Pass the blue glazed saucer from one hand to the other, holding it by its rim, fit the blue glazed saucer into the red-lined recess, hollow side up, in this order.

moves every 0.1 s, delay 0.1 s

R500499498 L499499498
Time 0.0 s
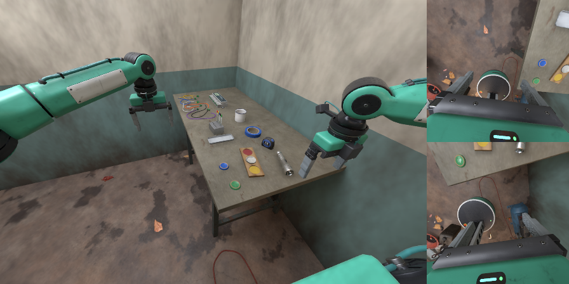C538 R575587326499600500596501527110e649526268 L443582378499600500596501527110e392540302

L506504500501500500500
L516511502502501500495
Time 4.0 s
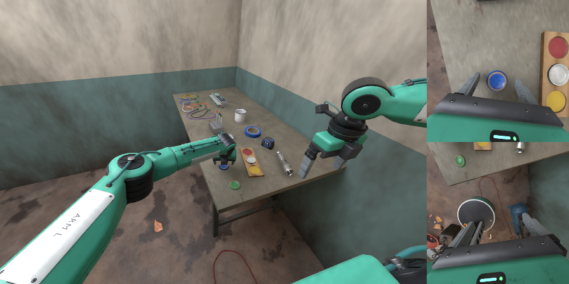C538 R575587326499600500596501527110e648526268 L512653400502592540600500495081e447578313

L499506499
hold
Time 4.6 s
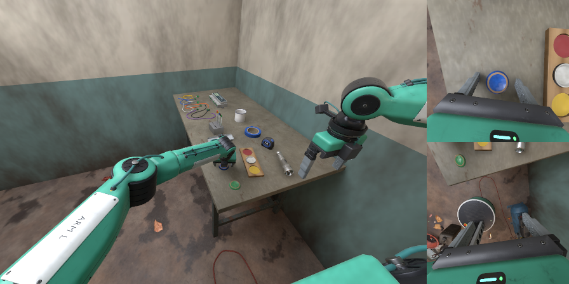C537 R575587326499600500596501527110e648526269 L512656400501591540600501496081e449580313

L500501499500500499500
hold
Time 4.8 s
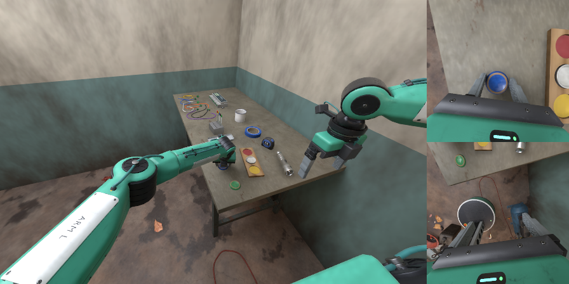C537 R575587326500600500596501527110e648526269 L511656401501591540600501496054e449580313

hold
L502500498500500499492
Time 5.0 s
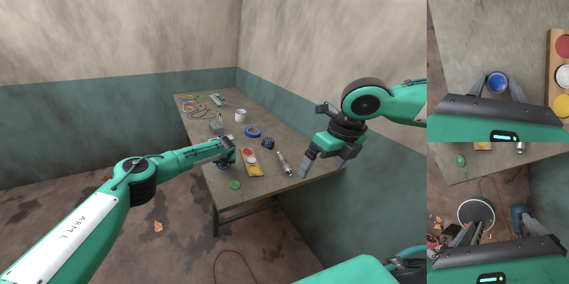C537 R575587326499600500596501527110e648526269 L511656401501591540600501496053e449580313

hold
hold
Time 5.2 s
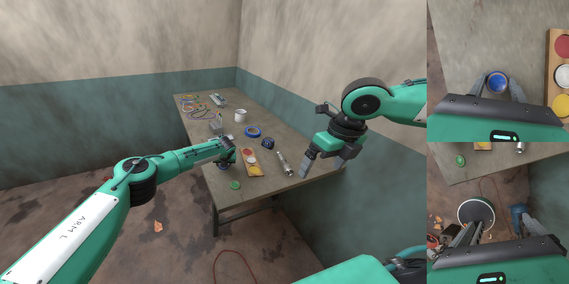C537 R575587326499600500596501527110e648526269 L512656401501591540600500496053e449580313

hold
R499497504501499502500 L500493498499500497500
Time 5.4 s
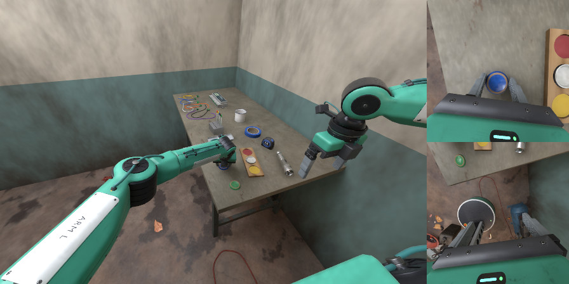C537 R575587326499600500596501527110e648526268 L512656401501591541600501496053e449580313

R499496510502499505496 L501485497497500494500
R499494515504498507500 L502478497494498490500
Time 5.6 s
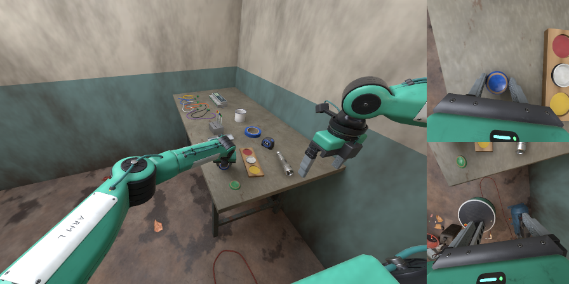C538 R575587327497600501596502527110e649527268 L512654400503592540600498496053e448580313

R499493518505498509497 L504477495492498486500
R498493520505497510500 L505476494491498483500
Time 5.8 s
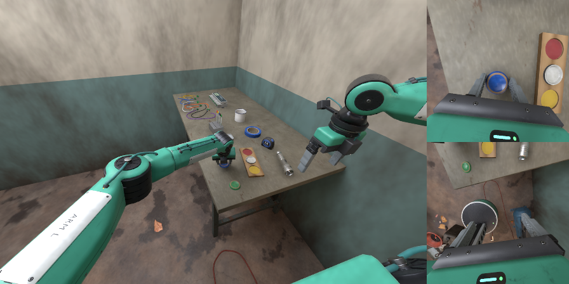C538 R575586331492600504596507529103e650530268 L513650399510593535599490498054e446579313

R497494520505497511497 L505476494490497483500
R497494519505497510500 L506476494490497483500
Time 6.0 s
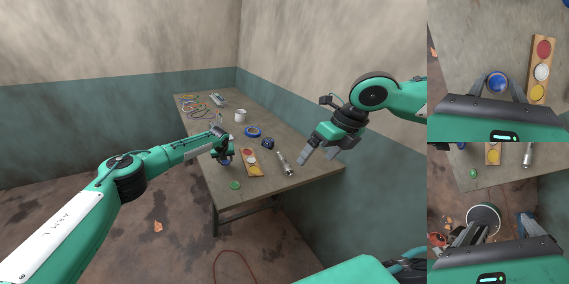C538 R575584335484599506594513531100e651534268 L514645399521593529598478500055e442579314

R497494518505498510497 L507477493490498483500e492501500
R497494517505498510500 L508476492490498483500
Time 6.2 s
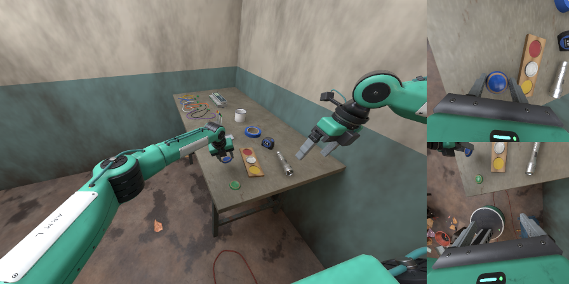C538 R574583340477597510592519533097e652538268 L516641397532592523594467505053e439579314

R496494516505498510497 L508475492490498484500
R495494515505497510500 L509475491490498484500
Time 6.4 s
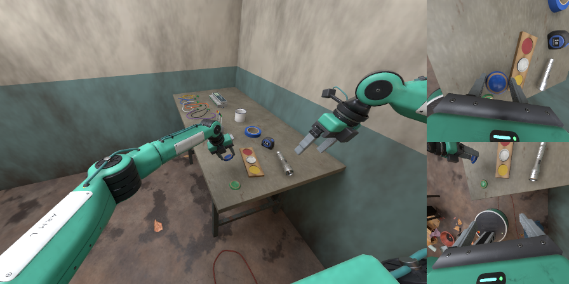C538 R574582343469594512590525535094e653541268 L518636396542589516589456509053e437579314

R495495515505497510497 L509476490491497483500
R495495515505498510500 L510475490491497483500
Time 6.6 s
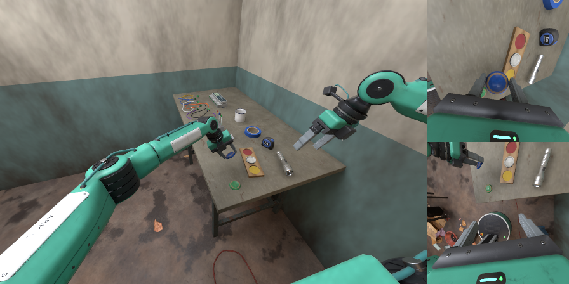C538 R573581347462591515587530538091e653543268 L520631394552585511584447514053e435580314

R494495513505498510500 L510475490490498483500
R494496512505497510500 L511475489490498483500
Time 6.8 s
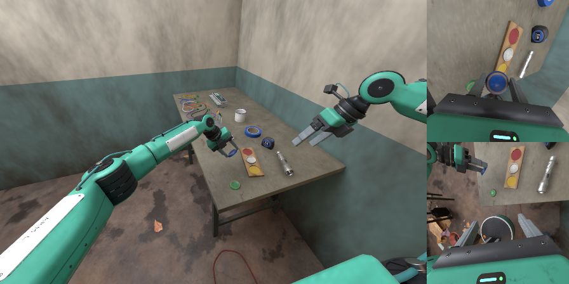C538 R572580350455588517584535541091e654544268 L522626392562578507576438520053e433582313

R494496512505497510495 L511475489490497484500
R493496512505498510500 L512474489491497484500e498508498
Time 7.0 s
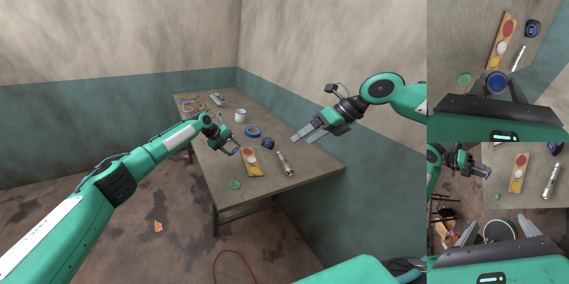C538 R571580353449584519581539544086e654545268 L525621391571571502568431526053e432584313

R492496511505498511497 L513473488491498483500e498508498
R492497510505497511500 L513473487490498483500
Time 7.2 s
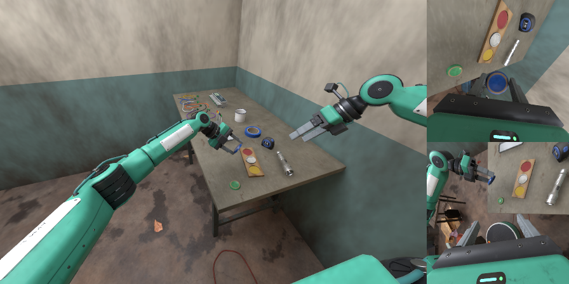C538 R569579356442579521577544546083e654546268 L527616388578562500559426532053e431586312

R492497509505497510500 L513474486490498483500
R491498509505498510500 L514473486490497483500
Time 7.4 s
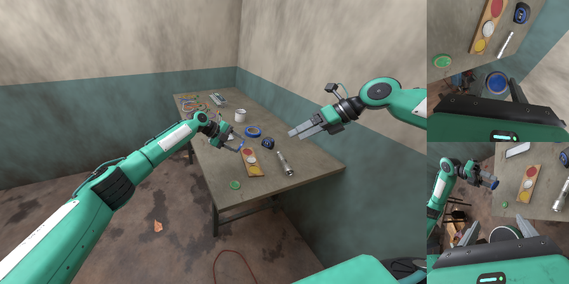C538 R568579358436573522572548550083e654547268 L530611386585552496550422539053e430588312

R490497508504498510500 L514473486490497483500
R490497507504497510500 L515473486491498483500
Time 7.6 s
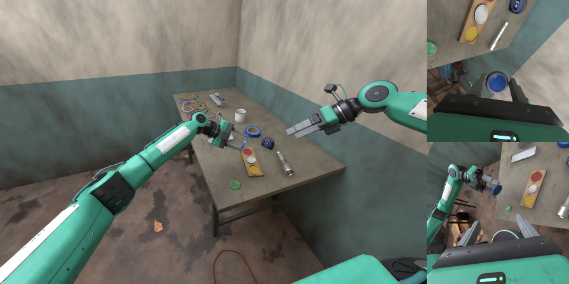C538 R566579361430568524568551552083e654548268 L534605383591541495539420545053e429591311

R490498507505497510500 L515473486491498483500
R490499506505498511500 L516472485490497483500
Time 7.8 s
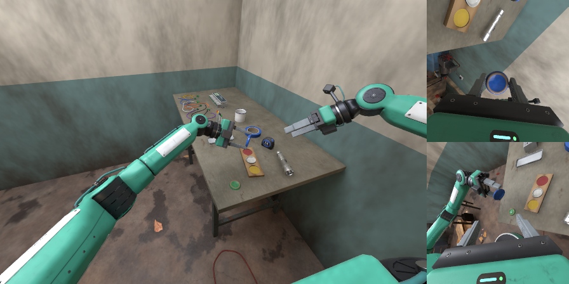C538 R564578362425562524563555555083e654550270 L537600381595530494528419551053e430595309

R489499505505498511500 L516473484490497483500
R489499504505497510500 L516473483491498483500e508519492
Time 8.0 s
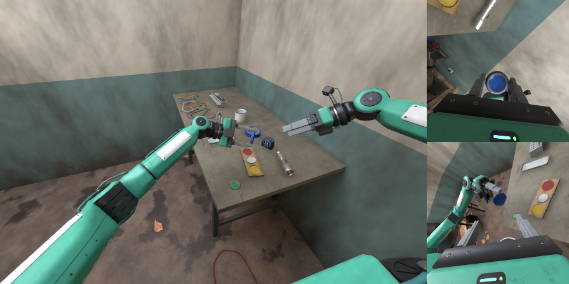C538 R562578364420555525558557558083e654551270 L540594378598518495518420558053e430599308

R489499504505497510500 L516474484491498484500
R490499503504498509500 L514477486492498486500
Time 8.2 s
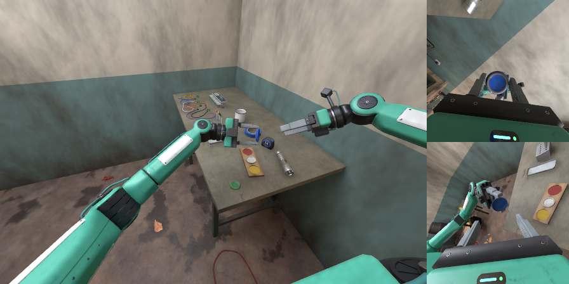C538 R560578365416548525552559562083e654552271 L544589375600506495507423563053e431603306

R492499501503499507500 L511481488494498489500
R495499500 L506489493497499494500
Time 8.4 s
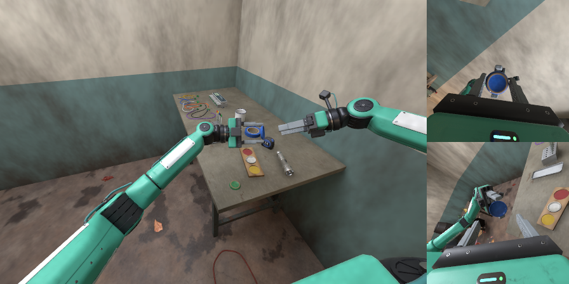C538 R558578366413542525548561564083e654554272 L547585372600496497499426568053e433607304

R497499499501500501500
L499499499500500499500
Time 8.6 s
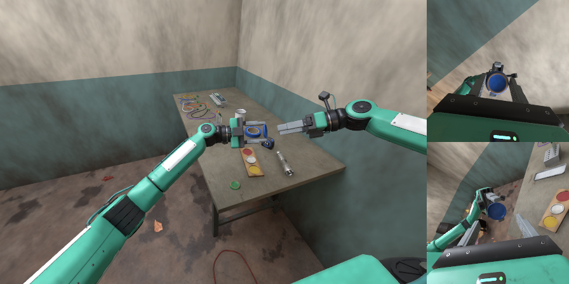C538 R557578366412540525547561564083e654554272 L548583371600493497497428569053e434609304

hold
L499499498
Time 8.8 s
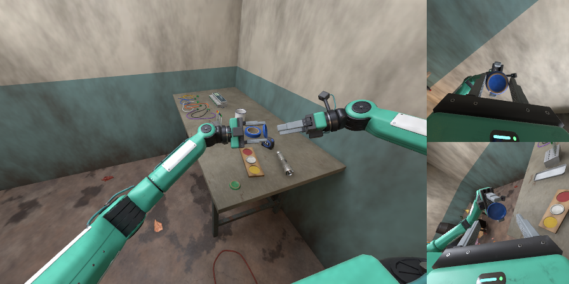C538 R557579366412540525546561565083e654554272 L548583371600492497496428569053e435609303

hold
hold
hold
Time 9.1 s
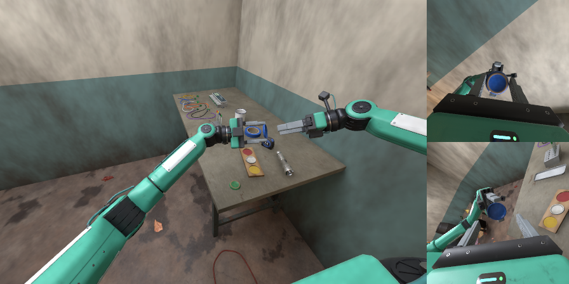C538 R557579366412540525546561565083e654554272 L548583371600492497496428569053e435609303

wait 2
R498498497
R498498496
hold
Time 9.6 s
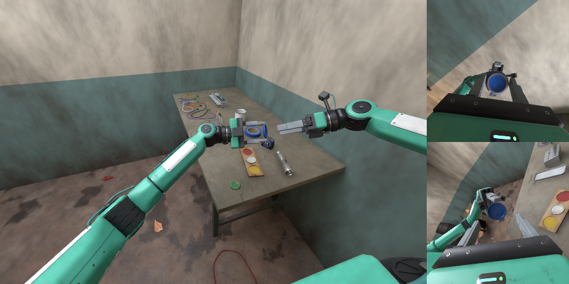C538 R557578366412540525546561564083e654554272 L548583371600492497496428569053e435609303

hold
hold
